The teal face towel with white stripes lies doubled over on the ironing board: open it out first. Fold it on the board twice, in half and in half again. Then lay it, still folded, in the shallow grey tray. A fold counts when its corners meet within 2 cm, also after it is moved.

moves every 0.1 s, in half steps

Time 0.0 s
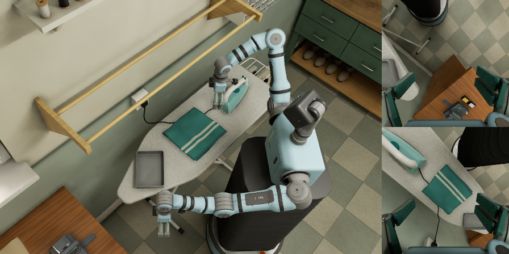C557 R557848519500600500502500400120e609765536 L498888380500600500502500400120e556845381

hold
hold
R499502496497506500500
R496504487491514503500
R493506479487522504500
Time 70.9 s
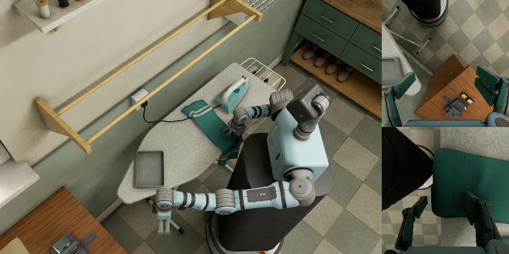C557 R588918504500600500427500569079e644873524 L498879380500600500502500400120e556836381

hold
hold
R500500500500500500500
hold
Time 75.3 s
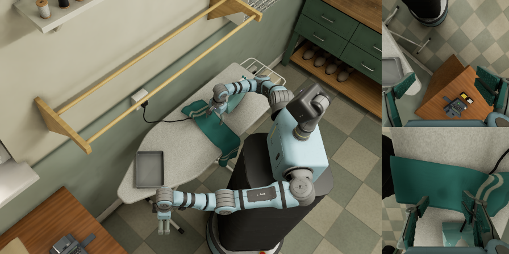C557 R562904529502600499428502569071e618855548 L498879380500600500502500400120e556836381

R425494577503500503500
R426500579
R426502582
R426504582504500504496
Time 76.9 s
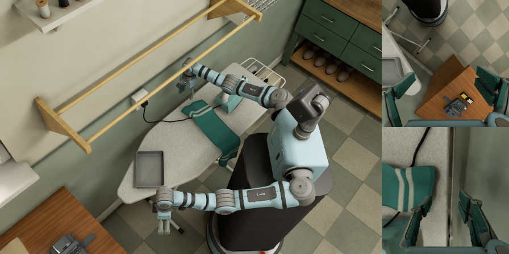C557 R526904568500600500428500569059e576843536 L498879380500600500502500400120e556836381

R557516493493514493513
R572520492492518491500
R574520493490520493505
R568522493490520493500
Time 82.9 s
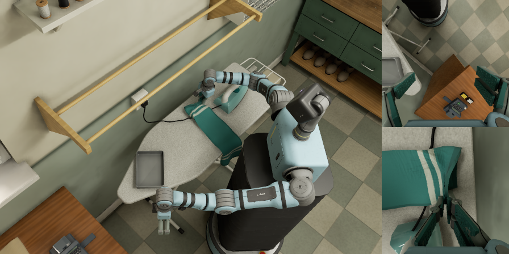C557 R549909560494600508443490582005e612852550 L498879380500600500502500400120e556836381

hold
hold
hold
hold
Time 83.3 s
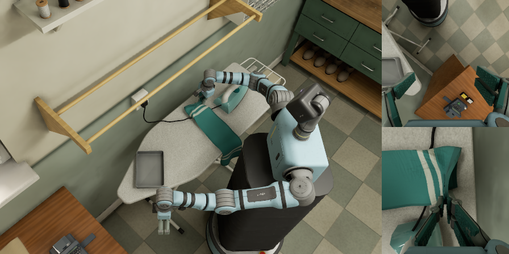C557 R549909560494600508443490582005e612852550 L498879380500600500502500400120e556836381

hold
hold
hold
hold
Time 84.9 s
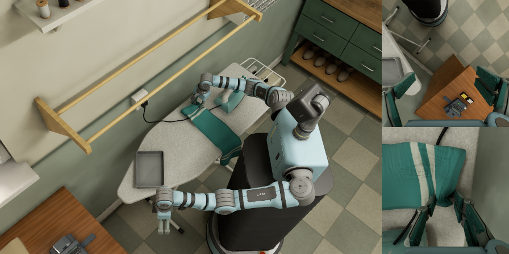C557 R541913559490599509428486568042e607857544 L498879380500600500502500400120e556836381

R483494517501500499500
R484492515500500500517
R484482512496500496500
R483472511490500490505
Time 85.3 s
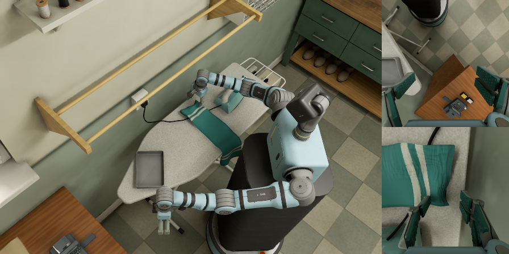C557 R538911562492599507428490569067e601857543 L498879380500600500502500400120e556836381

R480468508488500487500
R481470507490500487500
R489480503495500491500
hold
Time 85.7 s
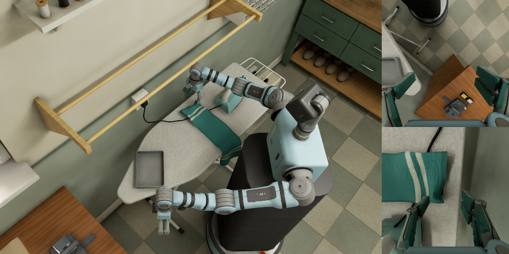C557 R535906563500600500428500569070e590853541 L498880380500600500502500400120e556836381

R501498499
hold
hold
R491508481494500494496
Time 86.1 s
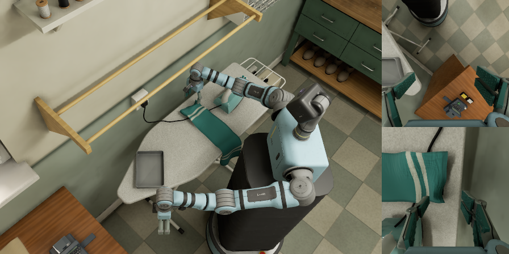C557 R535906563500600500428500569070e590853540 L498879380500600500502500400120e556836381

R481516463489500488492
R478520454486500486500
R481522460488500487500
R488526473
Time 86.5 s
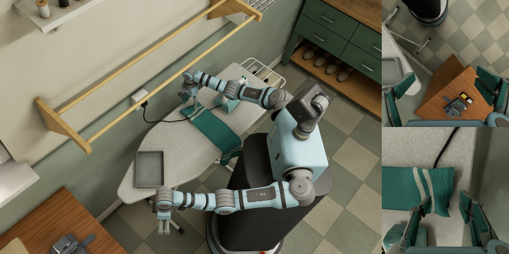C557 R531910555510599490428514569062e580851534 L498880380500600500502500400120e556836381

R493532484
R499534496
R500530500
R499522501
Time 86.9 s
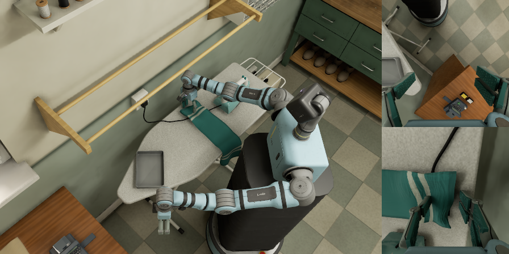C557 R530917554510599490428514568062e577851531 L498879380500600500502500400120e556836381

R500516500500498500490
R503508497
R506504494500500500481
R509504492499500499500
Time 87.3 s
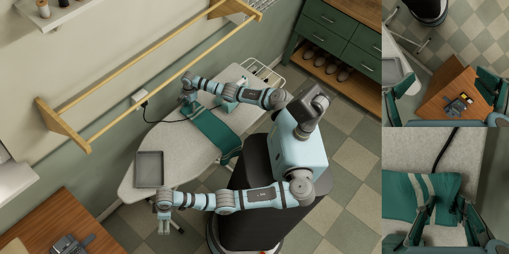C557 R531918553510599490428514568043e577851530 L498879380500600500502500400120e556836381

R509504495
R507504496
hold
hold
hold
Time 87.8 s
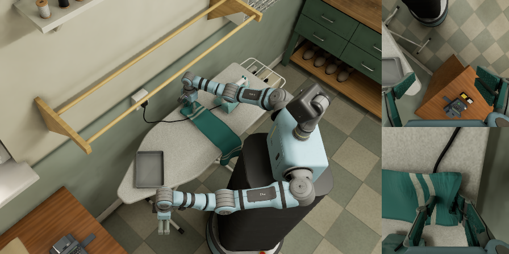C557 R531918552510599490428514568043e578852530 L498879380500600500502500400120e556836381

R509504495501502501493
R513504490504502504490
R513502490510502510490
R513500490514500514490
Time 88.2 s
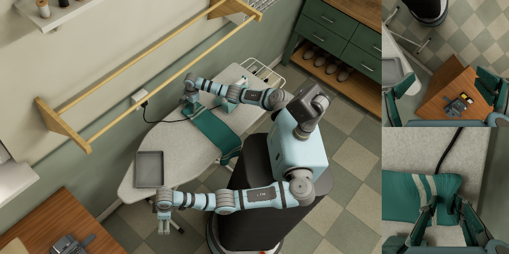C557 R533918551506600494428509569034e585857532 L498879380500600500502500400120e556836381

R513500490514500514490
R512500489511500514490
R512502489505500509490
R512504489501500504490
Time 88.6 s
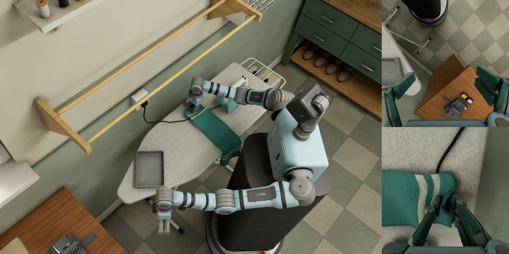C557 R534917550496600504428495569018e595862534 L498879380500600500502500400120e556836381

R510508490497500497491
R509510489494500494493
R507510490494500494494
R506510492496500496495
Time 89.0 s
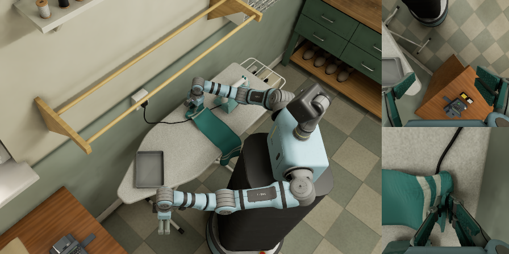C557 R535916549497600503428496569010e596862535 L498879380500600500502500400120e556836381

R504512493497500497495
hold
hold
hold
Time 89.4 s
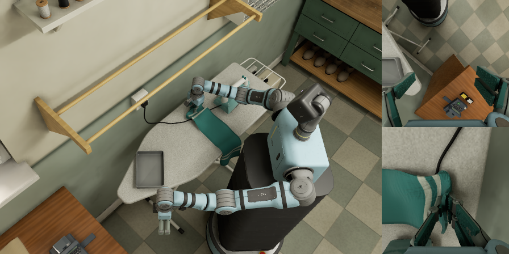C557 R536916549498600502428497569008e595862535 L498879380500600500502500400120e556836381

hold
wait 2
R502510496
R494486500494498497500
R484460507493498496500
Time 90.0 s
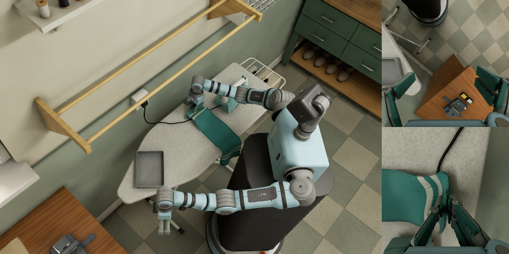C557 R535913549499600500428499569005e595861535 L498879380500600500502500400120e556836381

R476442515
R473432521497500497500
R470428526
R470426529500500500500
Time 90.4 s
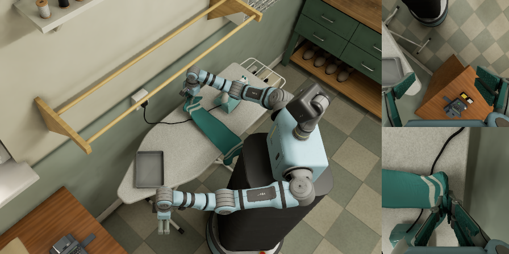C557 R529899554500600498427502569005e586854536 L498879380500600500502500400120e556836381

R468428530506500506500
R465432533511500512490
R457436539507500507500
R454440541501500499500
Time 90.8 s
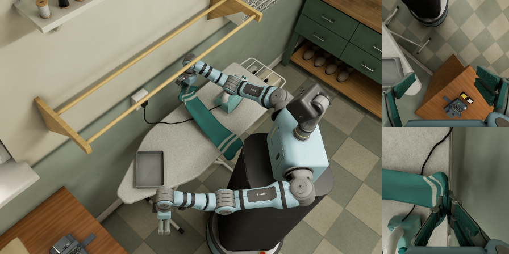C557 R523887560496600502428496569005e578845537 L498879380500600500502500400120e556836381

R451442541501500499500
R454446538506500503500
R471466525507500504500
hold
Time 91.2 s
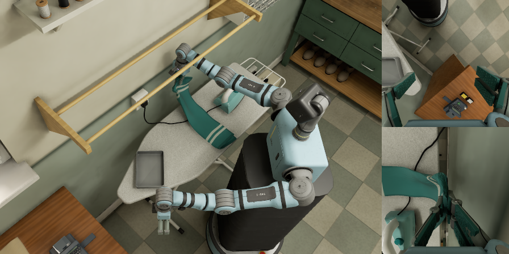C557 R514877567496600503428495569005e567827533 L498880380500600500502500400120e556836381

hold
hold
hold
R500498500 L500498500
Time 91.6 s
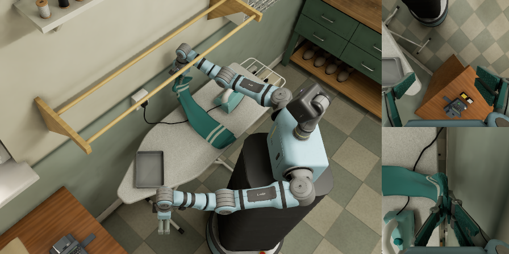C557 R514877568496600503428494569005e567827533 L498879380500600500502500400120e556836381

R499488499e500490500 L500488500e500488500
R500472500e500474500 L500474500e500472500
R501462499e500462500 L501462499e500460500
R503466500e500464500 L501466499e501464499
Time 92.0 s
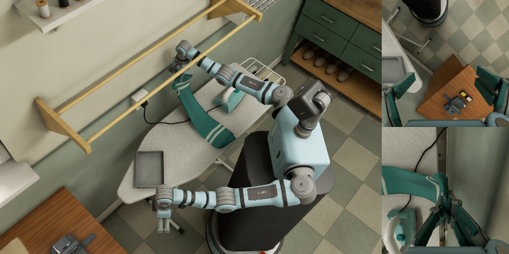C557 R514871568496600503428494569005e567823533 L498873380500600500502500400120e556831381

R501480499e500480500 L501480499e501478499
hold
hold
hold
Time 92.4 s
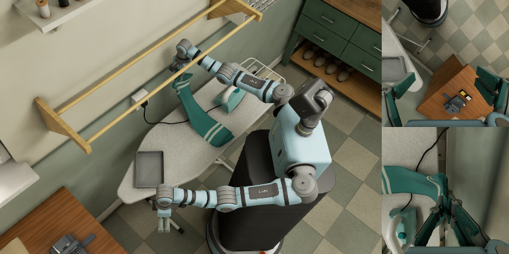C557 R514870568496600503428494569005e567820533 L498872380500600500502500400120e556828381

hold
hold
hold
hold
hold
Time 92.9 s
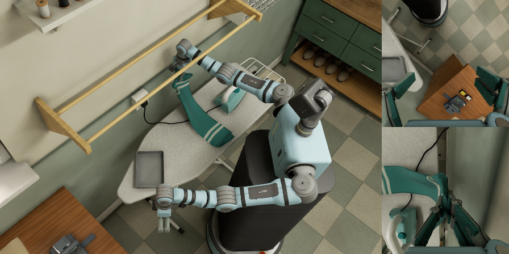C557 R514870568496600503428494569005e567820533 L498872380500600500502500400120e556829381

hold
hold
R488532511508500509500
R480564519518500516500
R481586515522500520500
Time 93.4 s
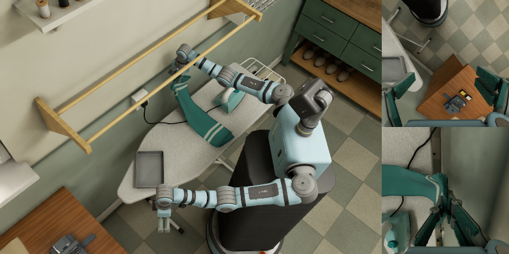C557 R512878570490599511428485568005e568826533 L498872380500600500502500400120e556829381

R490590507522500523500
R497592500521500525500
R500588497519500523500
R502582496515500519500
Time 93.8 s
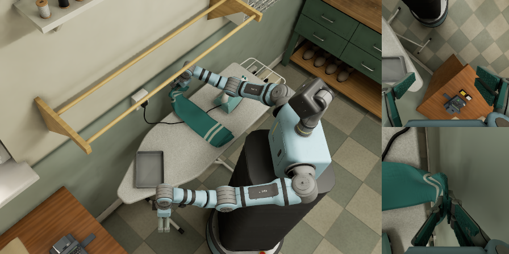C557 R511894570477594523432467565005e579844533 L498872380500600500502500400120e556828381

R502576496512500516500
R502572496510500513500
R501564499510500510500
R501542499507500507500
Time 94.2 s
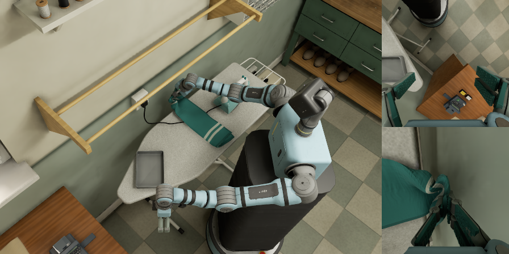C557 R511909570469590530435457562004e584852530 L498872380500600500502500400120e556829381

hold
hold
hold
hold
R501500499501500501513
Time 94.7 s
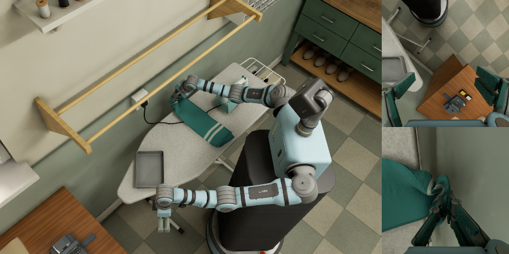C557 R511911570467589531436455562004e585853530 L498872380500600500502500400120e556828381

R503500497501500501531
R504500496
R504492496499498499521
R513462490490498490500
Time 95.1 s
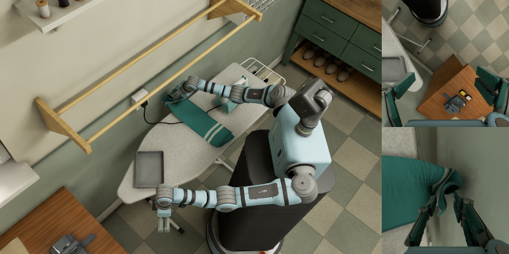C557 R512911569467589531436454561043e587854530 L498872380500600500502500400120e556828381

R523432484482498481505
R540434470479500478500
R555458456479500478504
R568482447481500480500
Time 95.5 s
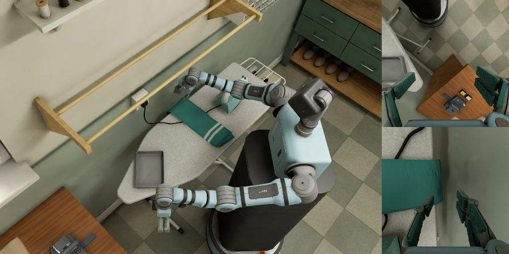C557 R518900564477595522431468565051e589851535 L498872380500600500502500400120e556828381

R577494438481500480503
R581500437481500480500
R582502436479500478504
R582504436479500478500
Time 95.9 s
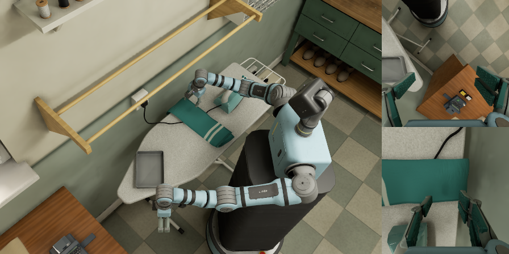C557 R535898550491599509428487568060e599853539 L498872380500600500502500400120e556828381

R579506435482500481500
R582510433488500487500
R581514434
R584518431
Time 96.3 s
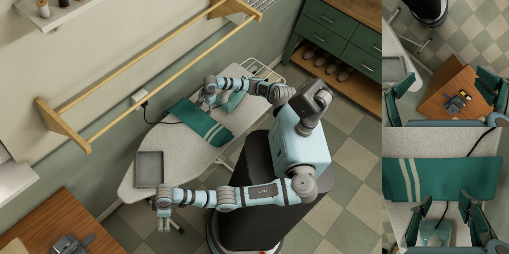C557 R551900537498600502427497569060e611853543 L498872380500600500502500400120e556828381

R584520431
R582520433
R579520433
R581522431
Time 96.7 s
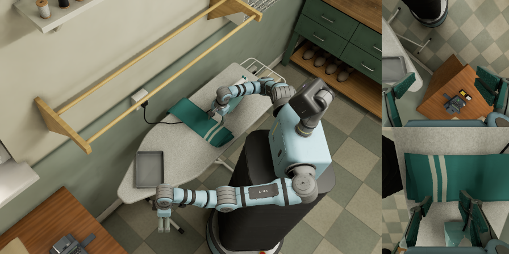C557 R568904523498600502427497568060e625854544 L498872380500600500502500400120e556828381

R575520437
R549512459
hold
hold
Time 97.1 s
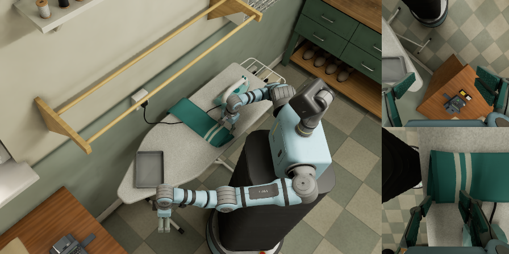C557 R578907515498600501427498569060e633858539 L498872380500600500502500400120e556828381

hold
hold
hold
hold
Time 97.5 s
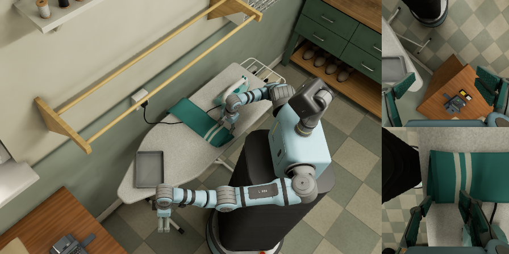C557 R578907515499600500427499569060e633858539 L498872380500600500502500400120e556828381

hold
hold
hold
hold
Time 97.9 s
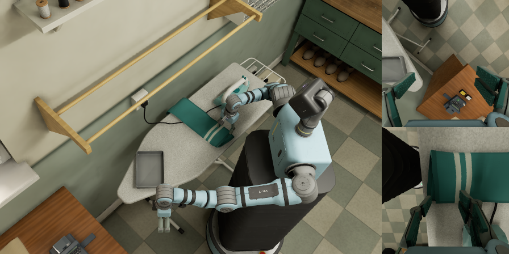C557 R578907515499600500427499569060e633858539 L498872380500600500502500400120e556828381

hold
hold
R506514494501500501503
R512526489504500504506
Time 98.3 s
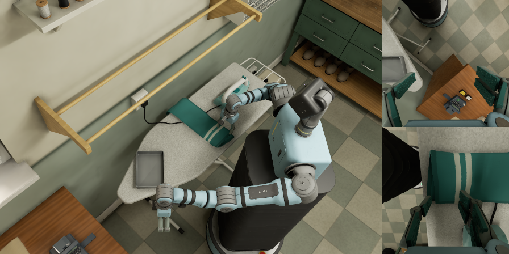C557 R578908514499600500427499568060e633858538 L498872380500600500502500400120e556828381

R514532486507502504500
R514532489507502504500
R509532492
R504530496
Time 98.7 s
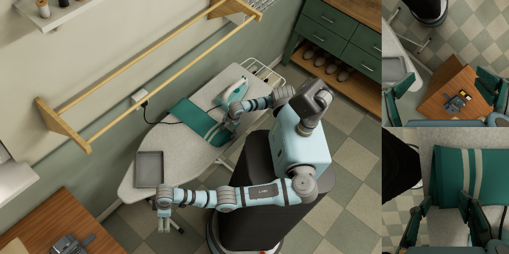C557 R581915512496600504428495569063e639864529 L498872380500600500502500400120e556828381

R500522500
R501516501500500500494
R501506499
R504502496501500501490
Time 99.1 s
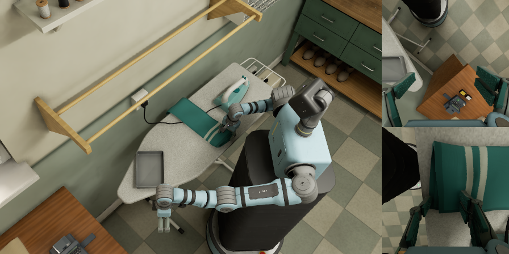C557 R581918512496600504428494569061e640865527 L498872380500600500502500400120e556828381

R507502493
R510502493501500501492
R510504493501500501500
R509502492501500501492
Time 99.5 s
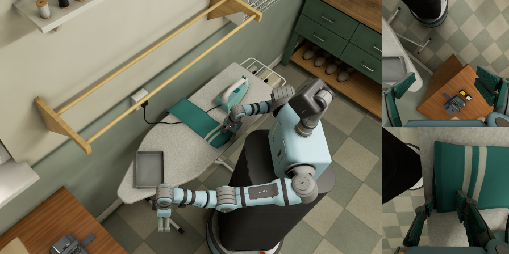C557 R582918511494600506428492569046e643866525 L498872380500600500502500400120e556828381

R509502492501500501500
R509502495501500501500
R507504496
R504502496499500499508
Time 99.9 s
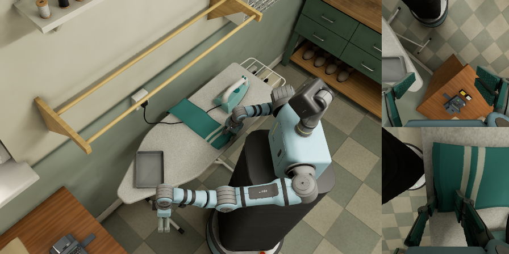C557 R583918510493599507428490569039e645867522 L498872380500600500502500400120e556828381

R504498496492500491500
R504488496485500484522
R491472505488500487500
R476456515493500493513
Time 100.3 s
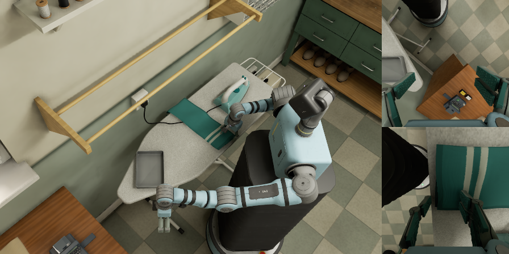C557 R583915510500600501428499569062e640864529 L498872380500600500502500400120e556829381

R458450526
R451452530
R467470520500500500500
R487488507
